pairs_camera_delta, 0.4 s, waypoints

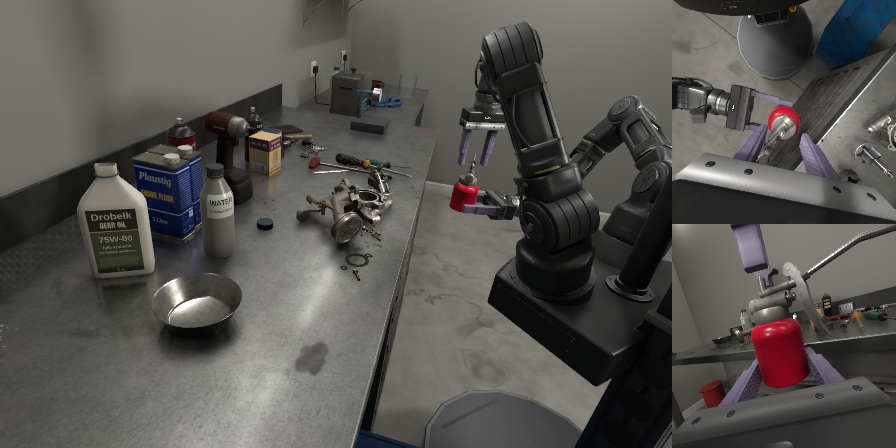R 375 -63 1278, -99 -4 -16, -12 -48 87, 70. L 388 -179 1214, -8 87 48, -99 -1 -15, 55. Camera 1426, 8 -88 -47

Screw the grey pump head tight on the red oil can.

R: position x=+0 y=-1 z=+0 rotation rx=+0.1 ry=+0.0 rz=+0.1 grip=-10 | L: position x=+1 y=-9 z=-4 rotation rx=+3.6 ry=-39.4 rz=-21.3 grip=-16
